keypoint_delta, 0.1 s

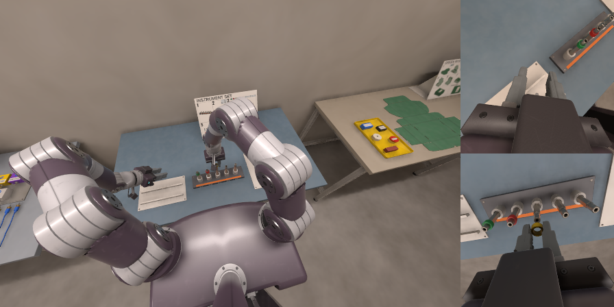R -75 726 398, 0 100 0, 97 0 23, 20. L -349 711 340, 41 74 54, 80 -1 -60, 34. Base. Camera 890, 0 84 54, 100 0 0

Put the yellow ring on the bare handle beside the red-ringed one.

R501510501519500504480500495 L500500500 B500500500
